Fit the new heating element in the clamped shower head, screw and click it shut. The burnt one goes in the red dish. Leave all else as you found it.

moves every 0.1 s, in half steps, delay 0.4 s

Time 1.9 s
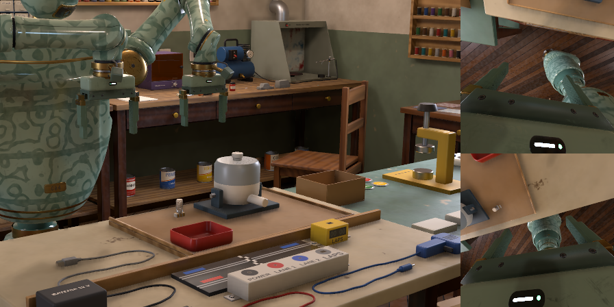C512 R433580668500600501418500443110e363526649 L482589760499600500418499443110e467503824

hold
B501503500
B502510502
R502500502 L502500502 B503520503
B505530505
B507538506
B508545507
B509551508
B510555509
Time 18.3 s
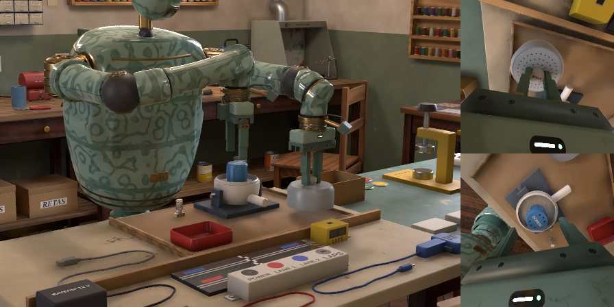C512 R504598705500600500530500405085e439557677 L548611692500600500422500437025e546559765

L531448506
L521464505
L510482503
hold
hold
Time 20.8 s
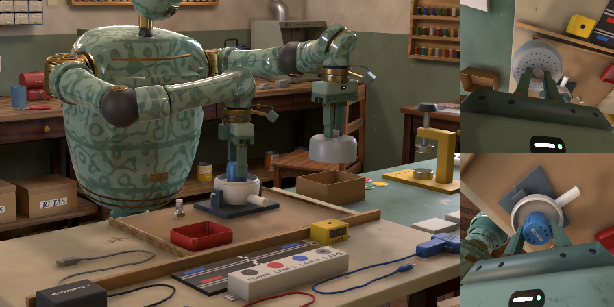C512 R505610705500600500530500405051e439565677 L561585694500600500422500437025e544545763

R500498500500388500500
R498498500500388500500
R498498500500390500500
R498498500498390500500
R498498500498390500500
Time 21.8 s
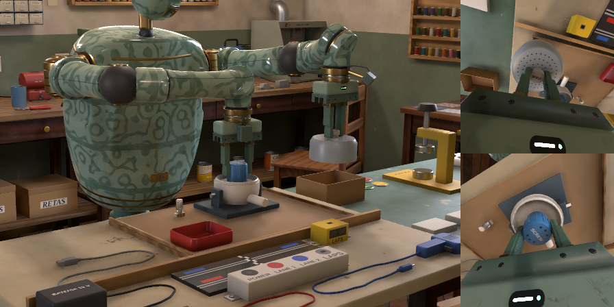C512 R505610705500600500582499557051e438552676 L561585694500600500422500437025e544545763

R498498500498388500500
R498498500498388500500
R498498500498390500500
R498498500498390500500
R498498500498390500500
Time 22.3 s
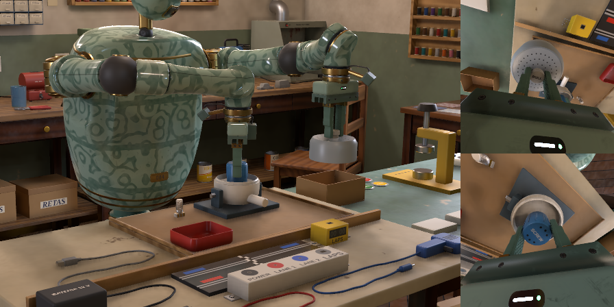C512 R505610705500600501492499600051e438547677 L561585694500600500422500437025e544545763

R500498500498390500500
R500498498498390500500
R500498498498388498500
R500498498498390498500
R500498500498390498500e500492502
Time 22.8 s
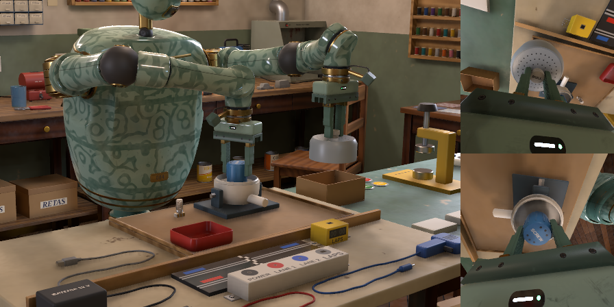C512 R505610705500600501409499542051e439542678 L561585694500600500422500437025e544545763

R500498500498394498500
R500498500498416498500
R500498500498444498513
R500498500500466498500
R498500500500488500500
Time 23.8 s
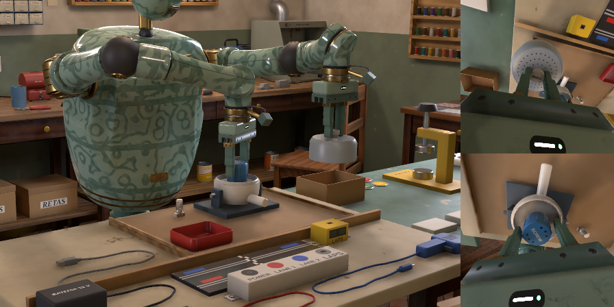C512 R505610705500600501454500411064e439538679 L561585694500600500422500437025e544545763

R498500500500602500500
R498500500500602498500e499520494
R498498502500602498500
R498498502500602498500
R500500502500602500500
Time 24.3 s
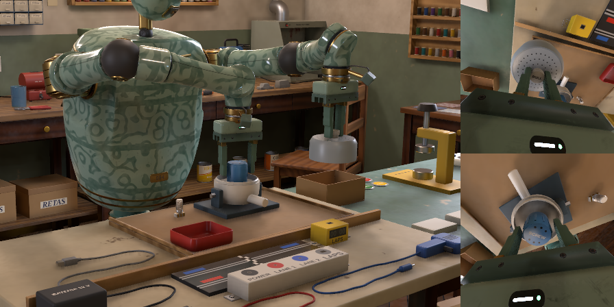C512 R505610705500600500406500467064e439539679 L561585694500600500422500437025e544545763

R500500500502600500500
R500498500500600498500
R498500500500602498500
R498500502500602500500
R498498502500602500500
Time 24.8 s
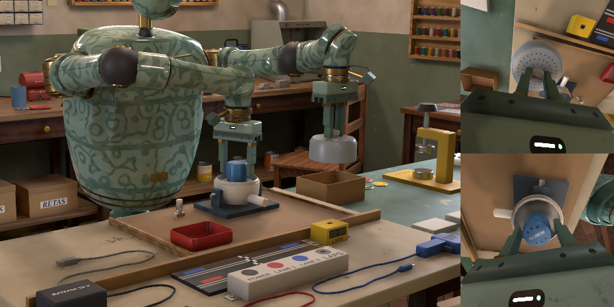C512 R504610705499600500419500559064e439543678 L561585694500600500422500437025e544545763

R500498500500602500500
R500498500500600500500
R498500502500602500500
R498500502500602498500
R498500500500598498500
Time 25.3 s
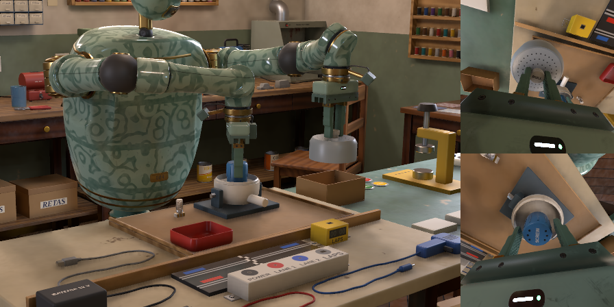C512 R505610705500600500503500600064e438547677 L561585694500600500422500437025e544545763

R498498500500576500500e502520500
R500498502500550500460
R500500502500528500460
R498500502500514500460
R498500500500506500490
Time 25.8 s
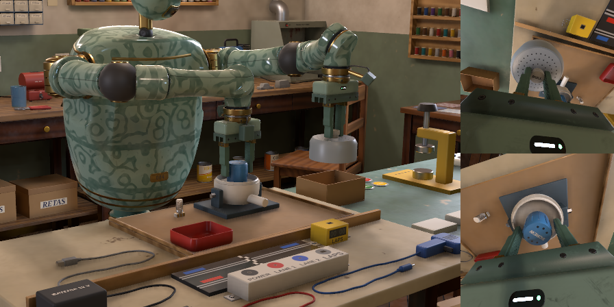C512 R504610705500600500583500555064e438552676 L561585694500600500422500437025e544545763

R498500500500502500490
R498500500500500500490
hold
hold
hold
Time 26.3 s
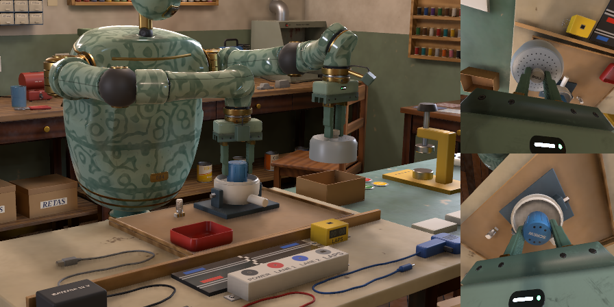C512 R505610705500600500595500531050e438554676 L561585694500600500422500437025e544545763

R498500500500470500500
R498500500500438500500
R498500500498416500500
R498500500498402500500
R498500500498398500500
R498500500498396500500
R498500500498394500500
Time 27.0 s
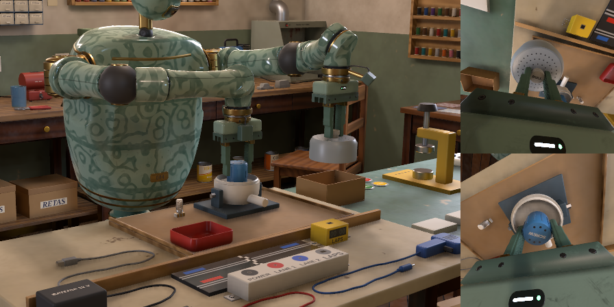C512 R505610705500600500586500551050e438553676 L561585694500600500422500437025e544545763

R498500500498394500500
R498500500498394500500
R498498500498394500500
R498498500498394500500
R498500498498396500500e500490502
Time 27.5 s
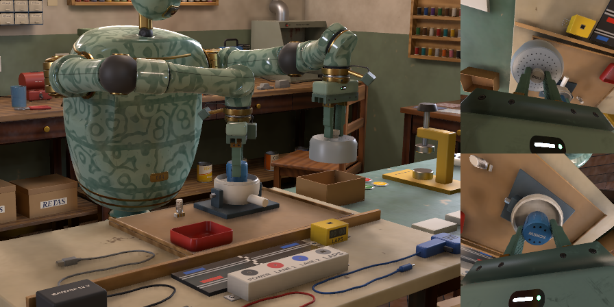C512 R505610705500600501499499600050e438547677 L561585694500600500422500437025e544545763

R498498498498396500500
R498498498498396500500
R500500498498396500500
R500498498498396500500
R500498498498396498500
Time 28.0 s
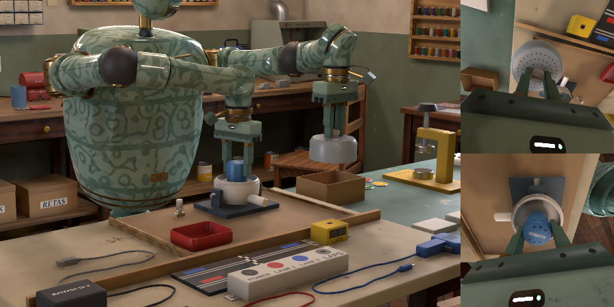C512 R505610705500600501415499553050e438543678 L561585694500600500422500437025e544545763

R500498498498394498500
R500498498498394498500
R500498498498400498500
R500500498498422498500
R500500498498448498514
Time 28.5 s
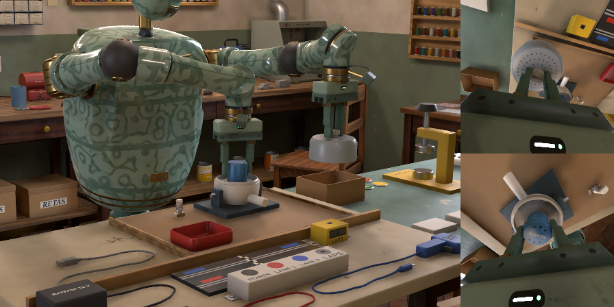C512 R505610705499600501409500459050e439540679 L561585694500600500422500437025e544545763

R500500500498470498500
R500500500
R500498500500522498500
R500498500500554500500
R498498500500578500500
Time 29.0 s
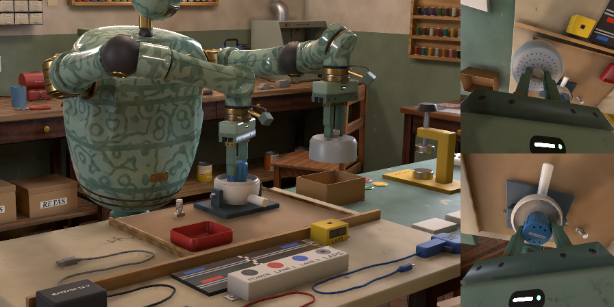C512 R504610705499600500459500409064e439537680 L561585694500600500422500437025e544545763

R500498502500594500500
R500498502500600498500e497514494
R498500502500598498500
R498500500500600500500
R498498502500600500500
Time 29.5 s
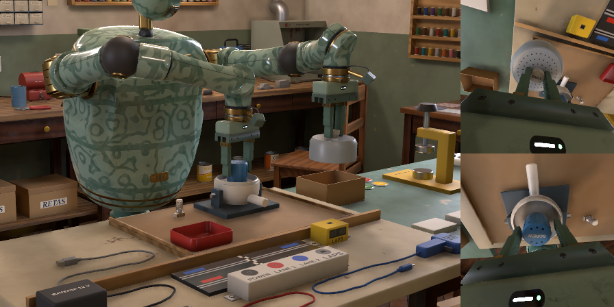C512 R505610705500600500425500434064e439538679 L561585694500600500422500437025e544545763

R500498502500600498500 L500498502
R500500500500598498500
R498500500500600500500
R498500500500600500500
R498498502500598498500
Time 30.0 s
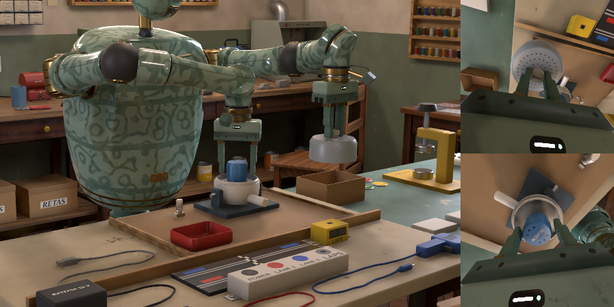C512 R505610705500600500402500522064e439541678 L561585694500600500422500437025e544545763

R500498502500598498500
R500500502500598500500e502522498
R500500500500600500500
R498498500500600498500
R498498500500600498500
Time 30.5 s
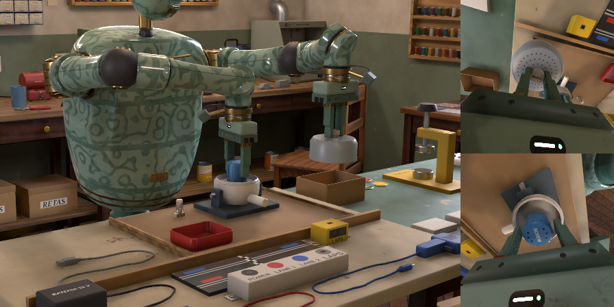C512 R505610705500600500460500592064e438544677 L561585694500600500422500437025e544545763

R498500502500600500500
R498500502500596500500
R500498500500576500500
R498498500500552500460
R498500502500528500460
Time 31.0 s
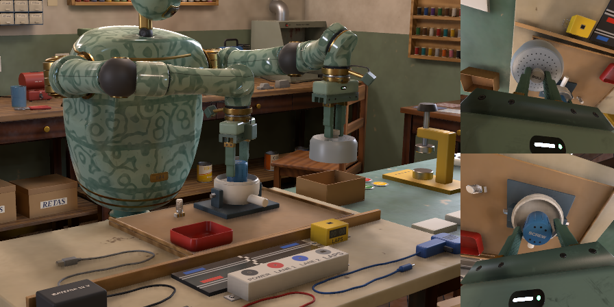C512 R505610705500600500551500586064e438549677 L561585694500600500422500437025e544545763

R498500502500508500460
R498500502500476500490
R498498502500446500490
R498498502500420500490
R498498500500404500500
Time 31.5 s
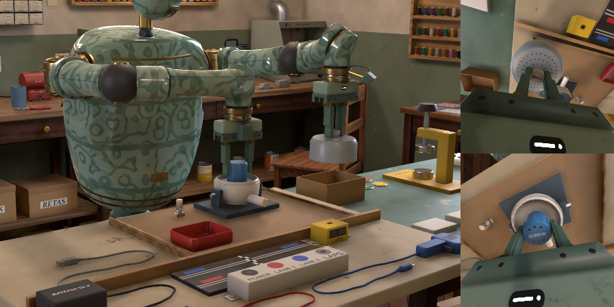C512 R505610705500600500587500549051e438552676 L561585694500600500422500437025e544545763

R498498500500400500500
R498498500500402500500
R498498500498400500500
R498496500498400500500
R498496500498398500500
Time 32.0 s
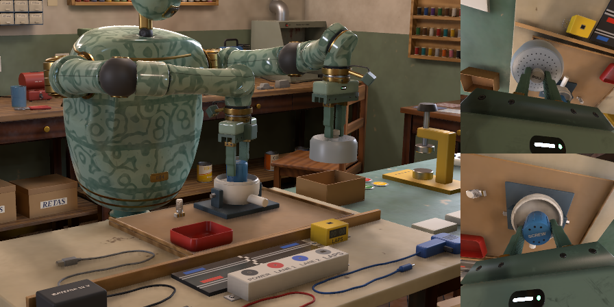C512 R505610705500600500540500591051e438549677 L561585694500600500422500437025e544545763

R498496500498400500500e500490502
R498496498498398500500
R498496498498400500500
R498496498498402500500
R498496498498400500500
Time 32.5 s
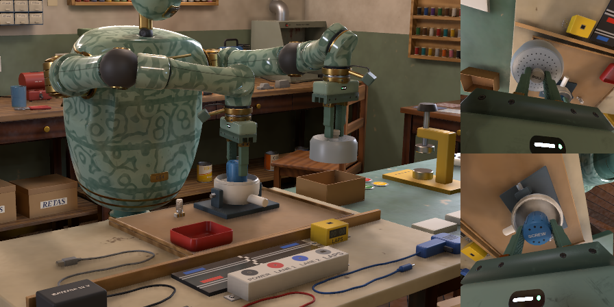C512 R505609705500600501449500586051e438544677 L561585694500600500422500437025e544545763

R500494498498398500500
R500494498498400500500
R500494498498400500500
R500494498498400500500
R500494498498400498500
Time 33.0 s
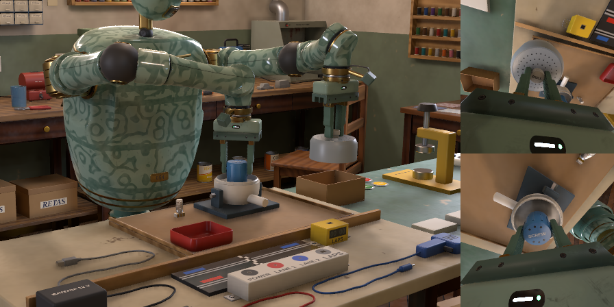C512 R505609705500600501402500518051e438541678 L561585694500600500422500437025e544545763

R500494498498404498500
R500494498498424500500
R500496500498450500500
R500498502500474500500
R500498500500492500500
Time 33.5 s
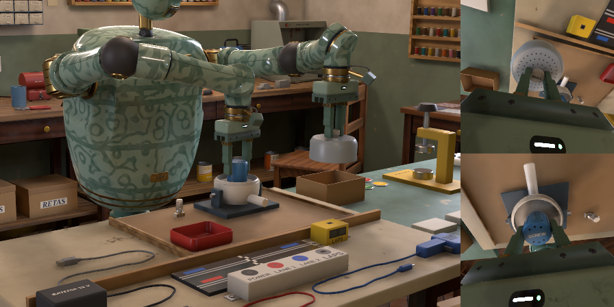C512 R504609705500600501428501430051e439538679 L561585694500600500422500437025e544545763

hold
hold
R498500502
hold
R498486500
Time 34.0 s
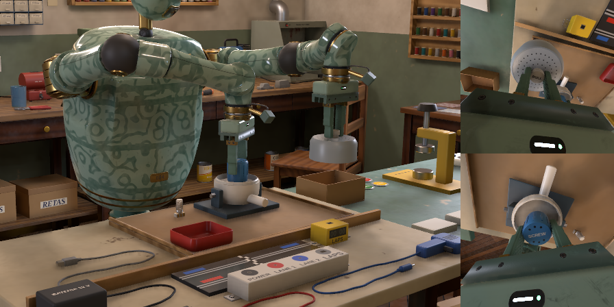C512 R505609705500600500463500407051e439536680 L561585694500600500422500437025e544545763

R500462500
R500446486500506500500
R501446462500518500500
R503462431500528500500
R505490409498536500500
R506514401498544500500
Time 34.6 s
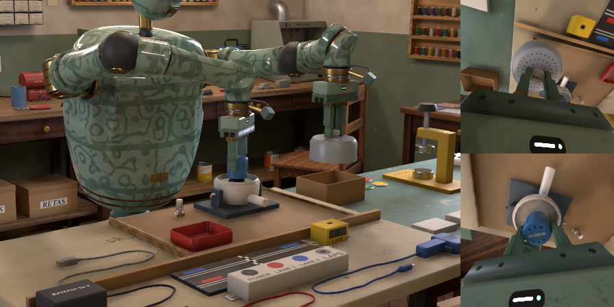C512 R505605705500600500463500407051e438534680 L561585694500600500422500437025e544545763

R506526403498548498500
R503544415498540498500
R501572441500522500500
R502588466500508500500
R500586488498502498500
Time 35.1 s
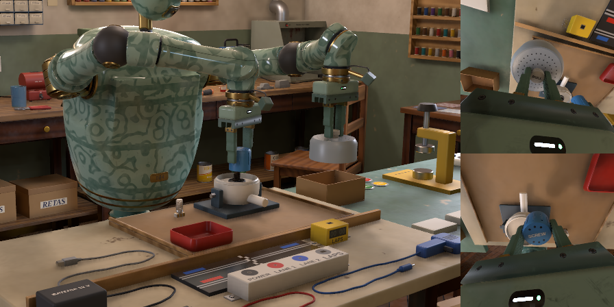C512 R506598688500600500442500418051e435533678 L561585694500600500422500437025e544545763

R500570500
R500546502
R500530502
R498524502
R498516502
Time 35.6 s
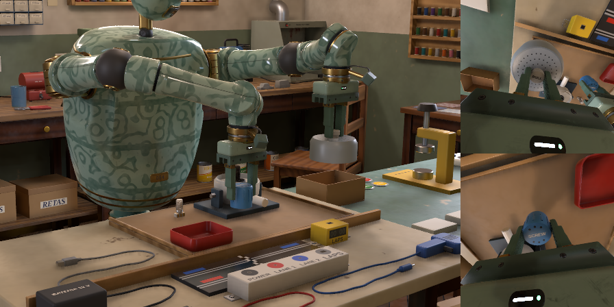C512 R507618671500600500424500435051e436546676 L561585694500600500422500437025e544545763

hold
hold
hold
R498502502500500500517
hold
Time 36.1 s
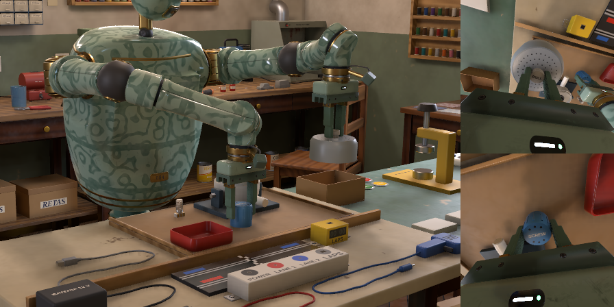C512 R507627671500600500424500435051e437551676 L561585694500600500422500437025e544545763

hold
R500498500
R500484500
R498462502
R498436502
R498414502
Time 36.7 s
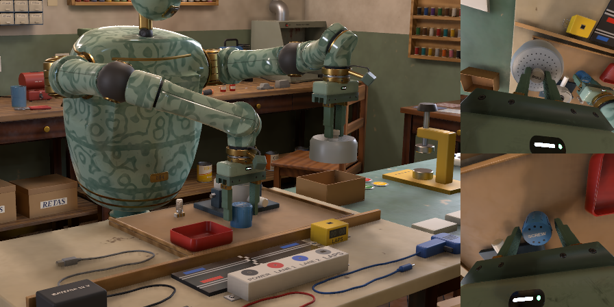C512 R507627671500600500424500435068e437551676 L561585694500600500422500437025e544545763

R498412518500500500474
R496424547
R495450573
R493472592
R492486600
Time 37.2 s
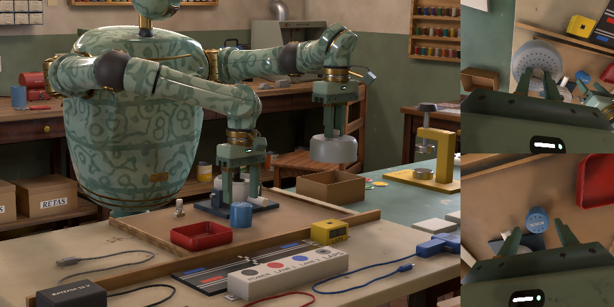C512 R507615671501600500424500435068e436544676 L561585694500600500422500437025e544545763

R492490598e513494510
R494492583
R496494561
R497496537
R498498516
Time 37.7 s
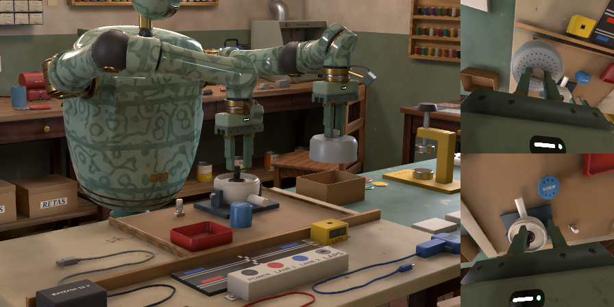C512 R505603691500600499424500435042e435534678 L561585694500600500422500437025e544545763

hold
hold
hold
R500516500
R500534500
